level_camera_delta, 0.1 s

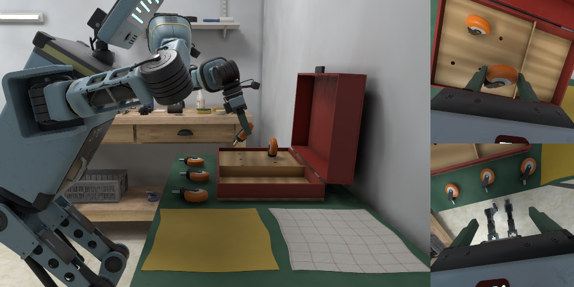R -141 77 1083, 0 100 0, 2 0 -100, 110. L 108 196 1226, 35 94 -3, 3 -4 -100, 63. Base. Camera 1150, 0 19 98, 100 0 0

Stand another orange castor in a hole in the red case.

R500500500 L552499498502501465489 B500500500
